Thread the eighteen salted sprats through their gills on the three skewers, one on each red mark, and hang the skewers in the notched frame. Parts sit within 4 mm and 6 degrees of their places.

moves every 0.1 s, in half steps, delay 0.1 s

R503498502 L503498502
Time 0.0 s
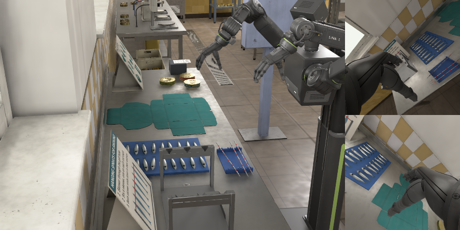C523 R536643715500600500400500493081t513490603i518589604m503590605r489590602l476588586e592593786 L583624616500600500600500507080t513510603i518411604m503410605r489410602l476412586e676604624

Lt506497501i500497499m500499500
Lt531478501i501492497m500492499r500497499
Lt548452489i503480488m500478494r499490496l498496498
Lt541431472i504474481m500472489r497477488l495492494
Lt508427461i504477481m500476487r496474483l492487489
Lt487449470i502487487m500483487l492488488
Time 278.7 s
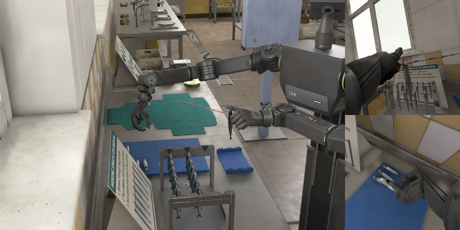C523 R467689658545582464411537475013t512526604i520552605m506552605r492535547l482535543e535646716 L543654583416554512551567555000t545416566i519461547m504463544r489465539l476463542e640648533

R550428449434478466500e492490490
R547430450433480470500e496504488
R548432453431480474500e501524484
R548434453428482477500e503536482
R548436453426482480500
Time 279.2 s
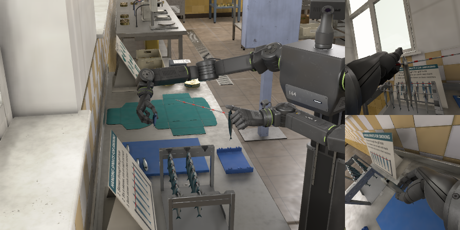C523 R476674647566548443425537445013t512526604i520552605m506552605r492535547l482535543e534646714 L543654583416554512551567555000t545416566i519461547m504463544r489465539l476463542e640648533

R548438453425484485500
R548440453426486487500
R548444453429490490500
R550452452440492492500
R554462455453496494500
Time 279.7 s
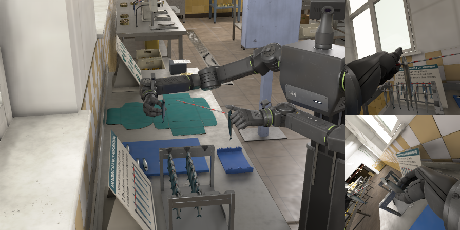C523 R486661637575512435434512425013t512526604i520552605m506552605r492535547l482535543e537655711 L543654583416554512551567555000t545416566i519461547m504463544r489465539l476463542e640648533

R550474459469498495500
R542486468
R530494477
hold
hold
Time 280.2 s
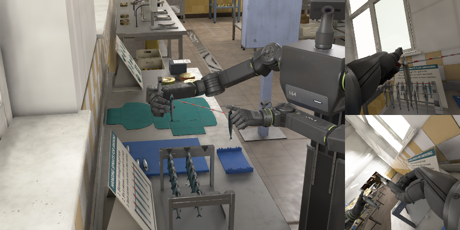C523 R493657630576499436436500424013t512526604i520552605m506552605r492535547l482535543e541662712 L543654583416554512551567555000t545416566i519461547m504463544r489465539l476463542e640648533

hold
hold
R507498497
R509500494
R510500492
R513500492t502511497m499495498r499501499l500501500e498500499
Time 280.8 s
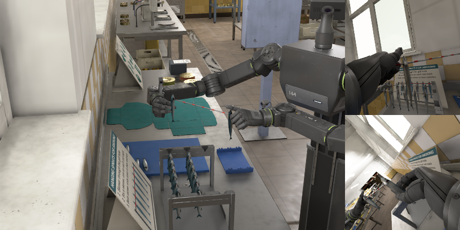C523 R494657629576498436436500424013t512526604i520552605m506552605r492535547l482535543e541662712 L543654583416554512551567555000t545416566i519461547m504463544r489465539l476463542e640648533

R515500489e499498502
R519498487
R530498477
R546496466
R567496449501500498500
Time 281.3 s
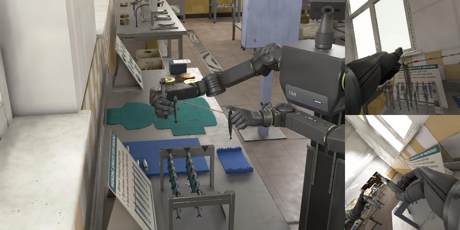C523 R498657626576498436436500424013t513526604i520552605m505552604r491536547l482536543e542663713 L543654583416554512551567555000t545416566i519461547m504463544r489465539l476463542e640648533

R586496433504500498500
R600496423505500496500
R606496418505500496500e508510503
R607496416503500495500e503508495
R607496416503500495500
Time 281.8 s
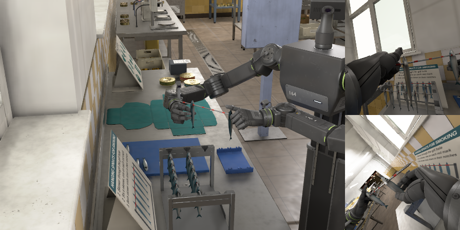C523 R515657612576499436436504424013t513526604i520552605m505552604r491536547l482536543e545665715 L543654583416554512551567555000t545416566i519461547m504463544r489465539l476463542e640648533

R607496416503500495500
R606496418503500495500
R594496429505500496500
R577496442
R555498460
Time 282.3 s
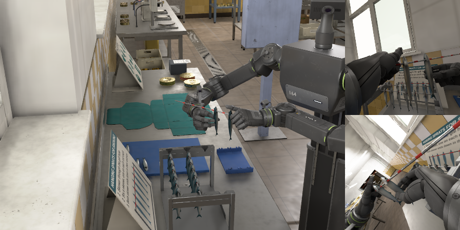C523 R534657596576498436436508424013t513526604i520552605m505552604r491536547l482536543e544667712 L543654583416554512551567555000t545416566i519461547m504463544r489465539l476463542e640648533

R534498475
hold
hold
R504498498
hold
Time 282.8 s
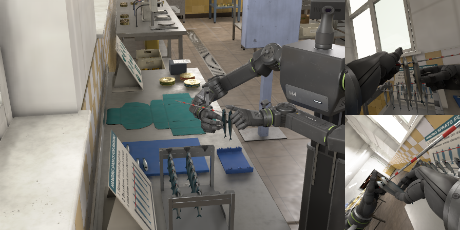C523 R540657592576498436436509424013t513526604i520552605m505552604r491536547l482536543e543666709 L543654583416554512551567555000t545416566i519461547m504463544r489465539l476463542e640648533

hold
hold
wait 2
R503500502t500511497
Lm500498499
hold
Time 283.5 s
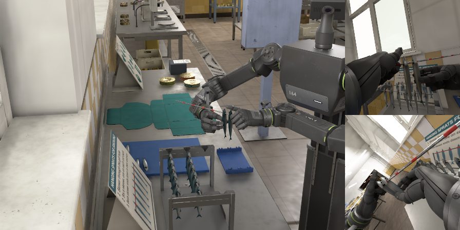C523 R540657592576498436436509424013t513526604i520552605m505552604r491536547l482536543e543666709 L543654583416554512551567555000t545416566i519461547m504463544r489465539l476463542e640648533

R502500501 Ll500500499
hold
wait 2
Rt500505498i500497499m500498499
Rt500501500i500499500m500499500
Rt500499500i500501500m500501500
